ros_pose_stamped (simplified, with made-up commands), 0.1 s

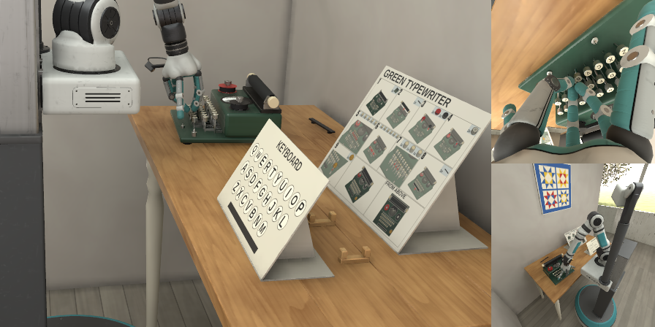R 348 255 72, 26 -2 -97, 96 -7 26, 4, tips 0 -10 147, 112 -36 130, 7 8 147, -6 8 147, -112 -37 129. Base. Camera -42 -1616 580, 27 91 -33, 96 -26 7
pose: {position: {x: 0.3480, y: 0.2548, z: 0.0719}, orientation: {x: 0.726, y: 0.675, z: 0.089, w: 0.096}}
gripper: {position: 0.0044}
thumb: {thumb_x: 0.0000, thumb_y: -0.0100, thumb_z: 0.1470}
index: {index_x: 0.1116, index_y: -0.0361, index_z: 0.1304}
middle: {middle_x: 0.0071, middle_y: 0.0079, middle_z: 0.1471}
ring: {ring_x: -0.0062, ring_y: 0.0079, ring_z: 0.1472}
little: {little_x: -0.1125, little_y: -0.0365, little_z: 0.1293}
base: {forward: 0.0000, left: 0.0000, turn_left: 0.000}

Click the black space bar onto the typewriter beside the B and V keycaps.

pose: {position: {x: 0.3476, y: 0.2524, z: 0.0736}, orientation: {x: 0.727, y: 0.674, z: 0.088, w: 0.096}}
gripper: {position: 0.0035}
thumb: {thumb_x: 0.0000, thumb_y: -0.0099, thumb_z: 0.1470}
index: {index_x: 0.1135, index_y: -0.0368, index_z: 0.1284}
middle: {middle_x: 0.0057, middle_y: 0.0084, middle_z: 0.1467}
ring: {ring_x: -0.0048, ring_y: 0.0080, ring_z: 0.1462}
little: {little_x: -0.1128, little_y: -0.0363, little_z: 0.1289}
base: {forward: 0.0000, left: -0.0001, turn_left: 0.000}
